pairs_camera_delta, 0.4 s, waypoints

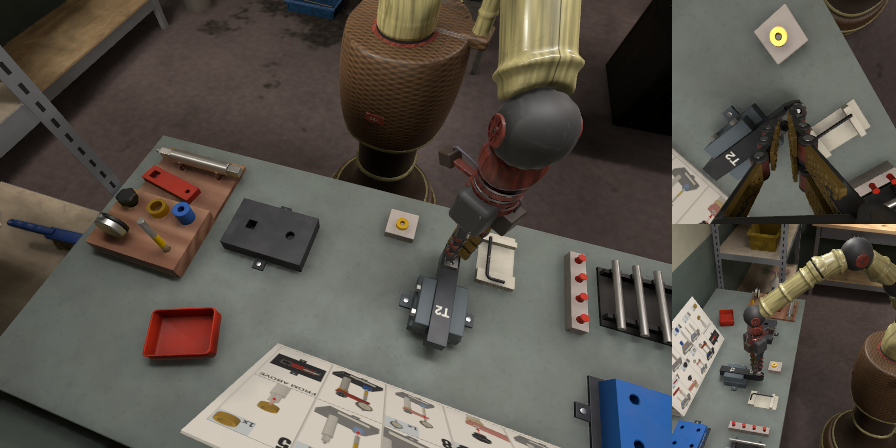R 209 44 596, 1 51 86, 80 -52 30, 10. Base. Camera 630, -1 -52 -86

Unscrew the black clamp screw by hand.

position x=+1 y=+1 z=-1 rotation rx=-0.8 ry=-25.8 rz=-43.7 grip=-2 | base forward=+0 left=+0 turn_left=+0.0
